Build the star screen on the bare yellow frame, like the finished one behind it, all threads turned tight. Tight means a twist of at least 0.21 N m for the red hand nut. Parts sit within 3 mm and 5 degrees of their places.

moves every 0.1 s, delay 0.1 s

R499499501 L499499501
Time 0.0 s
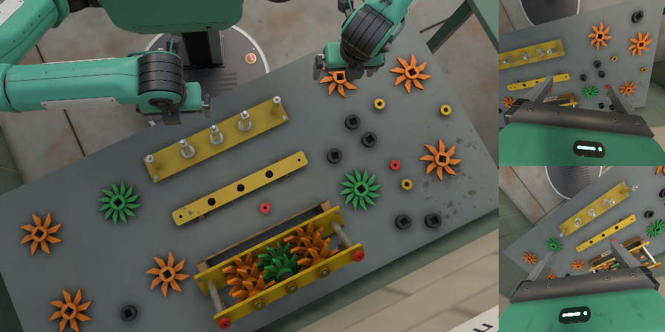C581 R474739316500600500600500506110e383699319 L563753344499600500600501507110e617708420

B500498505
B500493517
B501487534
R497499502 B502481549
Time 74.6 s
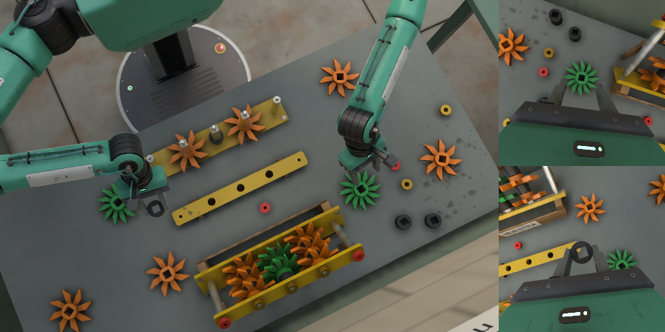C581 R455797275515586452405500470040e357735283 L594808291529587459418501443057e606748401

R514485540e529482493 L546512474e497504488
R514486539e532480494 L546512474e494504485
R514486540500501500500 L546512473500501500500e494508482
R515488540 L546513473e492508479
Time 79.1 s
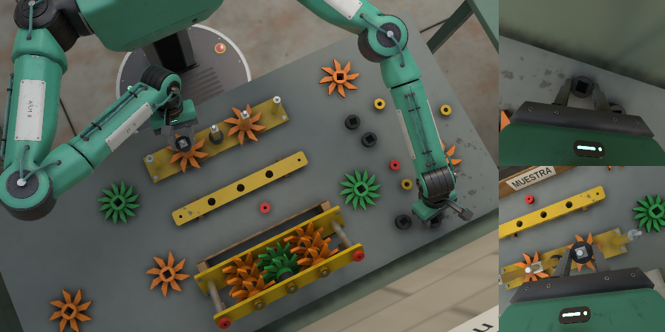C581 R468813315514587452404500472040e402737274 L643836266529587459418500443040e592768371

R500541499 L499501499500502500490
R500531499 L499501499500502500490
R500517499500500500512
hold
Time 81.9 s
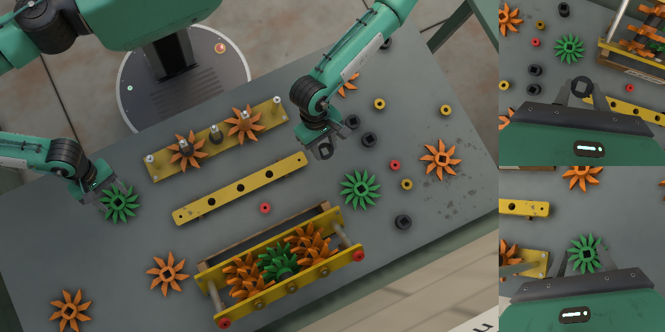C581 R421822279534586463426500433057e314753316 L556797310529586458418500443040e605742399

R496516499 L453488523
R499508499 L453487524
R500503499 L453487524
L454488524500499501500
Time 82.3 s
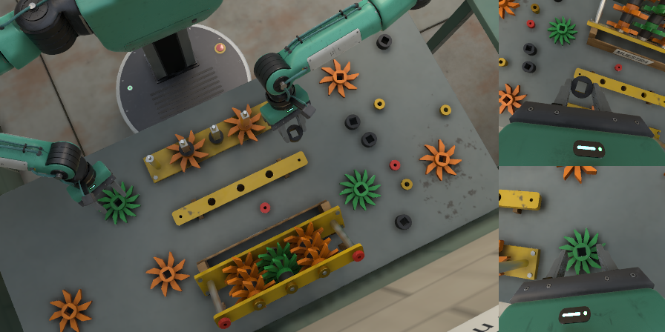C581 R420826279533587463426499433057e314754316 L538792319529586459418500443040e602737392

L453489523
L453492523e472481460
L454497523501500500500
L465509518
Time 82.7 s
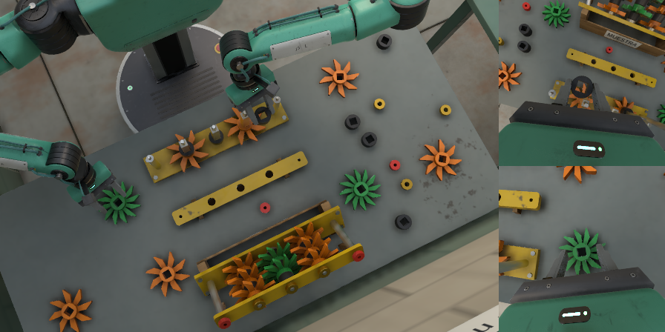C581 R420826279533587463426499433057e314754316 L516788331529586459418500442040e590729372

L477520512
L490521505
L497515501
L500508500
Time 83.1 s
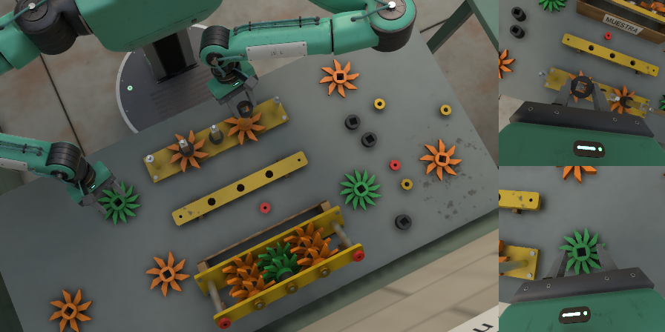C581 R420826278533587463426499433057e314754316 L509795334529586459418500442040e585732364

hold
hold
L501501499
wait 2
R501501499 L501501499
R502501499 L502502499
hold
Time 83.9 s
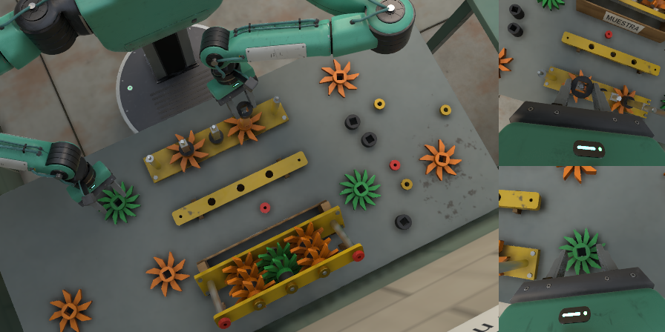C581 R420826278533587463426500433057e314754316 L509796334529587459418500442040e585733364

hold
hold
L501499498500499500500
R501502499
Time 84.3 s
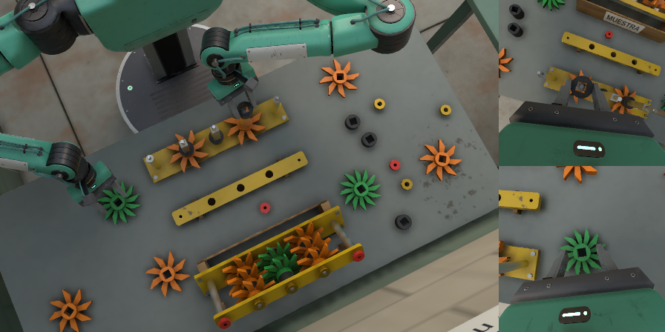C581 R420826278533587463426499433057e314754316 L509796334529587459419500442040e585733364

R502510500 L501507498
R503518501 L501515499
R503519500 L501517499
R502515499 L501514499
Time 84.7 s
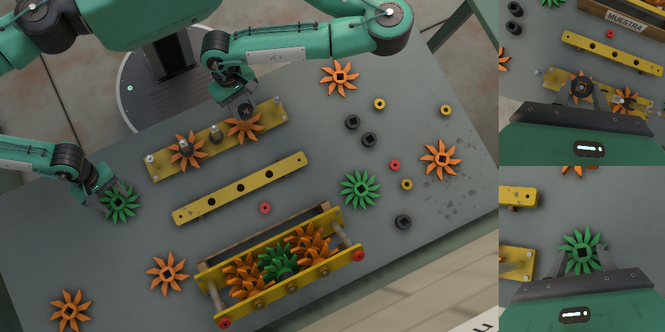C581 R421832279533587463426499433057e316755313 L510800334530586460419501441040e584736363

R501510500 L501511499
R500506500 L500509499
L501506500
hold
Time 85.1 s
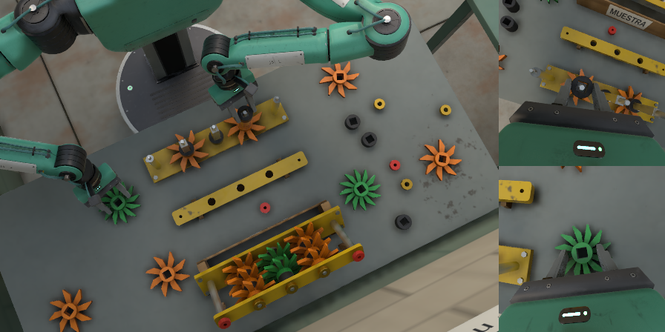C581 R421834279533587463426499433057e317755313 L509804334530587460419501441040e584738362

R501501499 L501501499
hold
R501501499500499500460 L501503499
R501501500500498500460 L501515499
R501501500500498500460 L501530499
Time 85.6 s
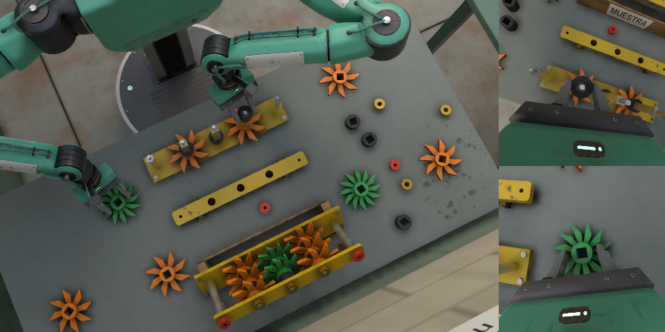C581 R421834279533587463426499433051e317755312 L509804334530587460419501441040e584739362

R501501499501500500490 L501540499
R501501499501502500490 L501541499
R501501499500502500490 L501530499
L501517499500500501512
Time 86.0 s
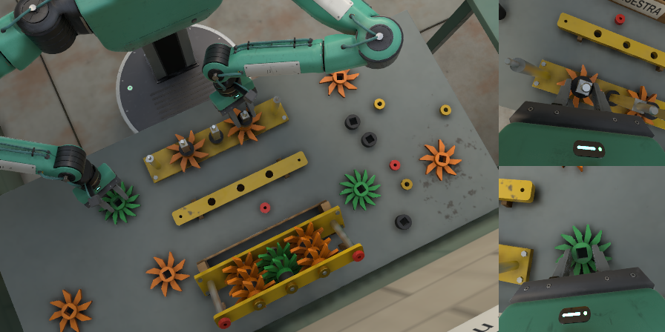C581 R421834279534587463426500432041e317755313 L510819334530586460419501441040e583749359

L501507499
hold
hold
L500498499
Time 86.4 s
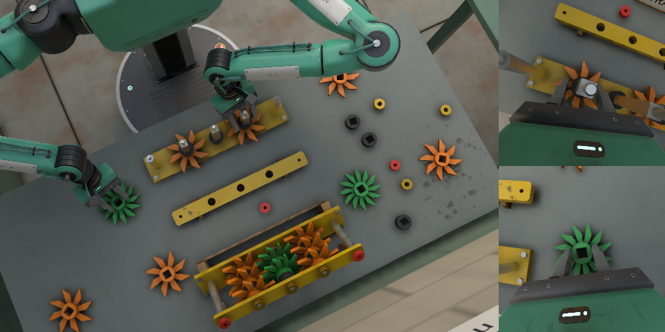C581 R421834279533587463426500433041e317755312 L510823334529587459419500441052e583752359

L500488499
R500499499 L501476499
R501491500 L501462500
R502481500 L501452500
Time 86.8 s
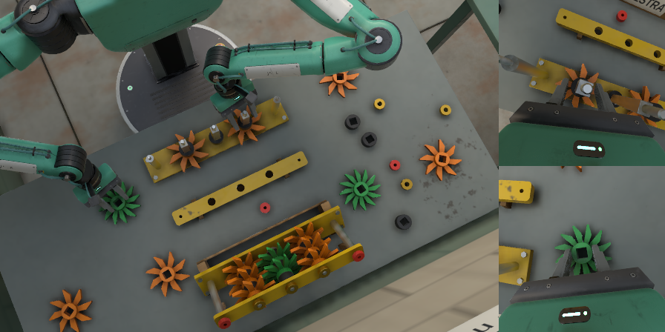C581 R421834279533587463426500433041e316755313 L510816334529587459419500441052e584745360

R505470501 L503448500e502460512
R508463503 L508451499500499499505
R511460504 L524463500
R514461505500501500500 L541477501501498500500
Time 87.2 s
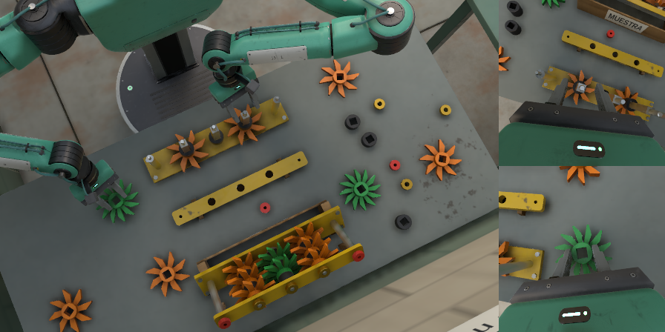C581 R423821280534587463426500433041e316753314 L511794334530586459419500441057e588731369

R517461506e510486489 L552491503501496501500
R517462506500501500500e512482487 L554501503500496500500
R516462505500502500500 L553508505500496500500
R516463506 L553512507500495500500
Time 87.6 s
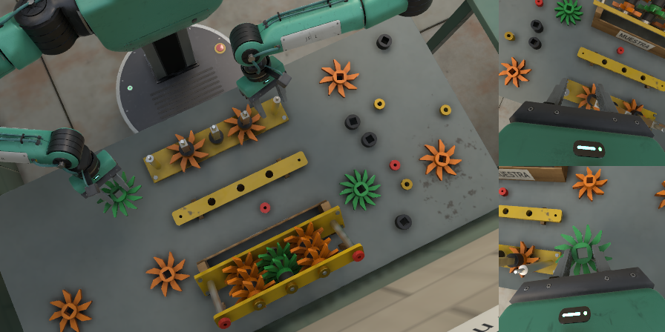C581 R429804282533586462425500434041e320746309 L533791335531587461422500437057e603735395

R519465508500502500500 L552514509500494500500
R523468509501502500500 L551515512500494499500
R529478512501503500500 L550516514500494499500
R534488515500504500500e541473469 L549516517500494500500
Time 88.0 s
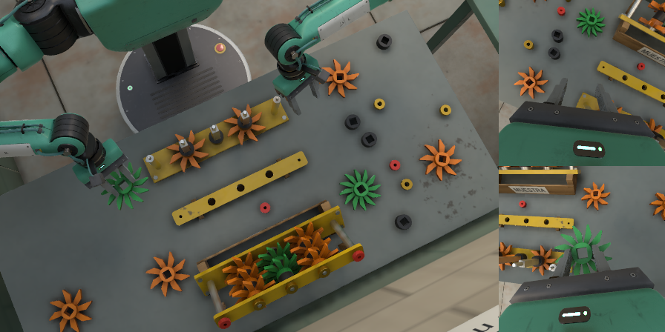C581 R437789286532587462423500437041e330738300 L555797340535587464428500431057e609743420

R537496518500505500500 L547516521500494500500
R536499519500505500500 L545516524500494500500
R536501520500505500500 L543516528500493500500
R535501521500505500500 L541515530500493500500
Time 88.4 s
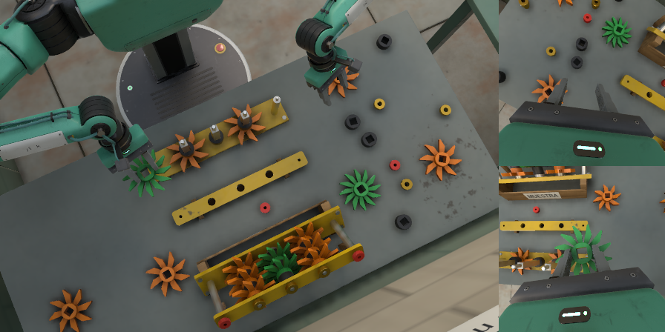C581 R453787294529587459418500442041e353728287 L575803350537587467434500425057e607750446

R534501522501505500500 L539515533500494499500
R533501523501505500500e561481486 L537515535500495499500
R533500524500505500500 L535515537500495500500
R532500525500504500500 L534515538500495500500e472510555
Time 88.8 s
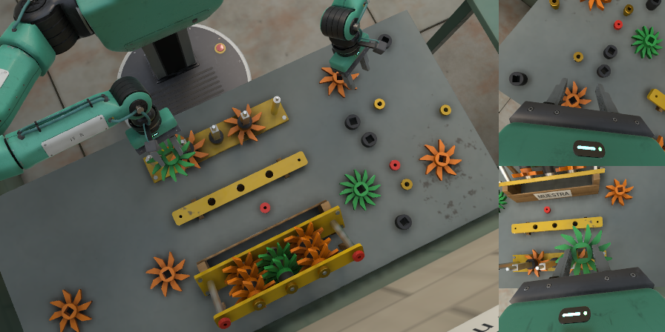C581 R467787304525587457414500449041e379720280 L591810365541586470441500419057e599755471

R531501526500504499500 L532514540500495500500e469511552
R531502526501504499500 L530513540500496500500e467509548
R530503526501503500500 L529514541500496500500e465507545
R528506525500503500500 L528516540500497500500e465506540
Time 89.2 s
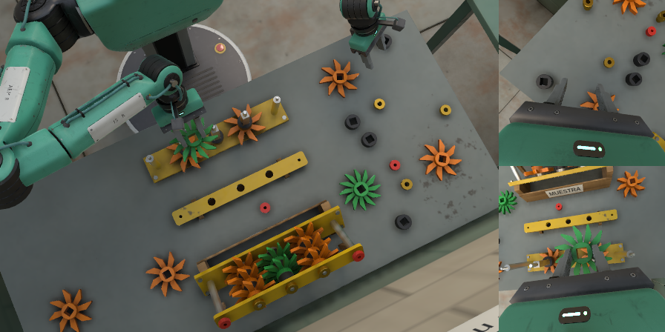C581 R481787316523587456411500454041e404716281 L605816383542587473446500416057e585759492

R521512519500502500500 L522519531500498500500e474502527
R513518512 L515521522e482501518
R506517504 L507517511501499500500
R502512501 L503513504
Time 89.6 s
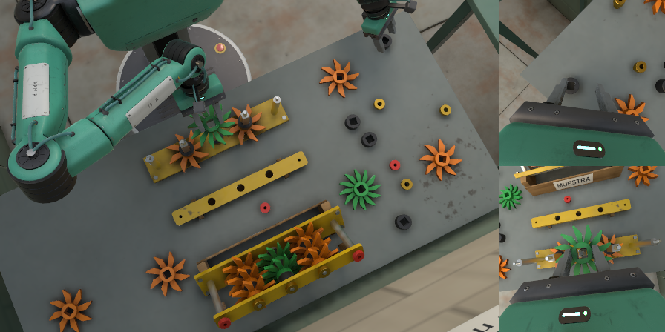C581 R489792324521587455410500457041e418718282 L613824396543587474449500414057e577759500

R500506500 L501507501
R500502499
R500501498500501500500
hold
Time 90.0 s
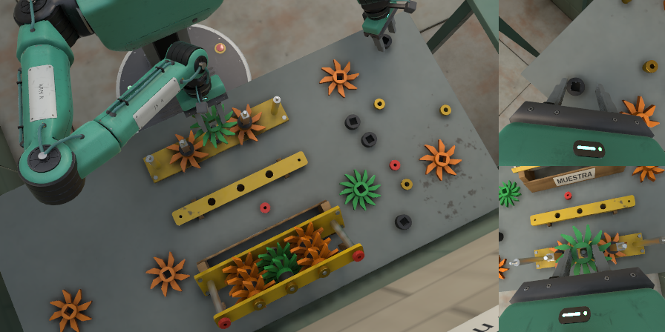C581 R489795325522587455410500456041e419719282 L614826397543587475449500414057e577759500

hold
R499500499
hold
R498500499 L499500498
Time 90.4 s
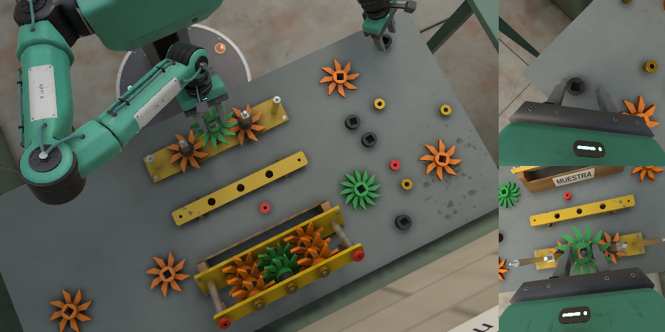C581 R489795324521587455410500457041e420719282 L614826397543587475449500414057e577759500

L498500498
R498500498
hold
hold
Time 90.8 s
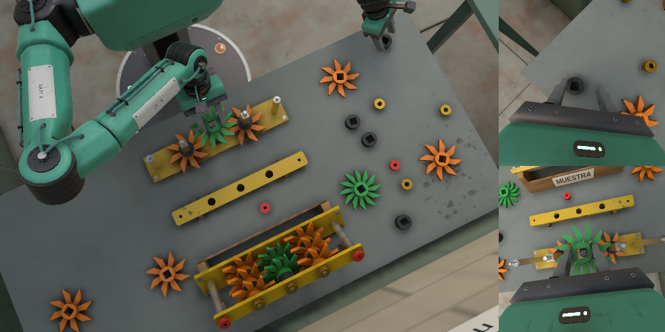C581 R488795324521587455410500457041e419719282 L614826397543587475449500414057e577759500

hold
R500504498 L502508504
R500508498500499500500 L505516509
R500514498 L504517507e495501506
R500518499 L501513502e498504502
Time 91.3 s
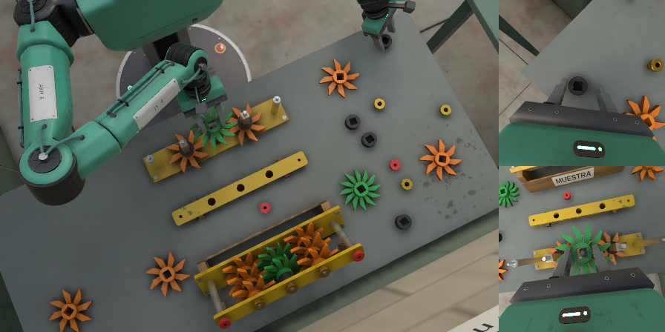C581 R489797324522587455410500456041e420721281 L615830400543587475449500414057e576759501

R500517499 L499510499e500503500
R499513498 L499509498e501501500
R499510499 L500506498e501500500
R499509499 L500504499e501499499
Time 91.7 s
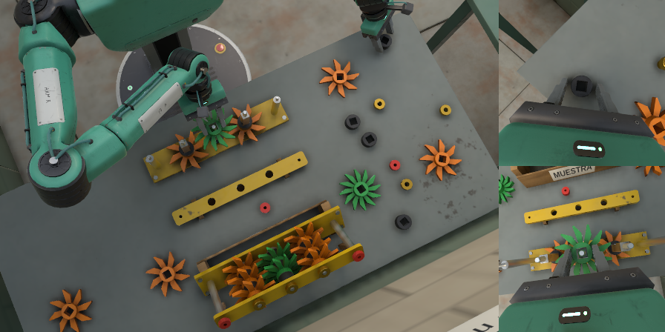C581 R489803324522587455410500456041e422724281 L615835400543587475449500414057e577760500

R500506499
hold
hold
R499500498
